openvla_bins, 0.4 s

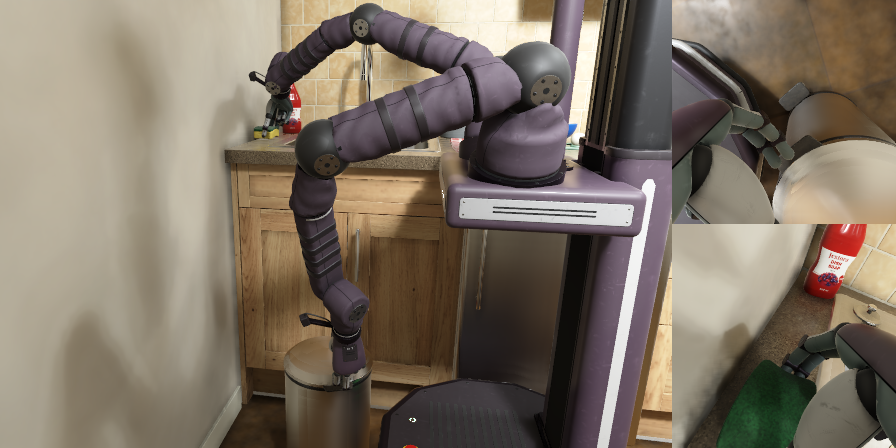R -232 -313 1692, -32 90 30, 17 -26 95, 67, tips 15 1 140, 24 84 140, 6 82 140, -9 34 61, -22 34 55. L 1 329 1226, -9 25 96, -13 -96 24, 69, tips 15 0 140, 24 -84 141, 6 -84 140, -9 -32 70, -22 -32 62. Camera 1098, 1 -96 -27

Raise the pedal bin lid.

132 97 120 128 128 128 123 128 124 128 128 129 128 128 130 129 128 128 130 128 128 129 128 128 128 128 128 128 155 128 128 128 128 128 128 128 128 128 128 128 128 128 128 128
